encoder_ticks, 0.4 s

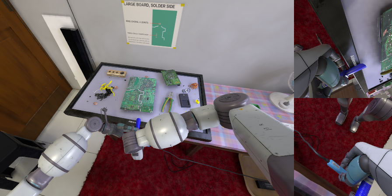R joints 91 19 -114 109 43 -73 -67, 470 41 523, 68 -8 -73, -72 9 -69, 13, tips 19 42 153, 29 75 154, 6 76 155. L joints 33 38 -27 103 85 -65 103, 526 72 609, -4 -100 0, -1 1 100, 22, tips 21 -36 154, 30 -79 155, 6 -77 155. Torso joints 372. Base. Head 0 52. Camera 229 0 1316, 62 0 -78, 0 -100 0
3086,2264,747,3289,2536,1213,1282,13,19,42,153,29,75,154,6,76,155,2418,2479,1740,3224,3016,1305,3220,22,21,-36,154,30,-79,155,6,-77,155,372,0,0,2048,2047,2636

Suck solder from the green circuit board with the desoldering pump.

3091,2270,762,3269,2589,1231,1251,0,24,71,141,29,56,147,6,64,150,2420,2479,1739,3222,3017,1304,3220,7,21,-41,153,30,-75,154,6,-76,154,373,0,0,2048,2047,2636
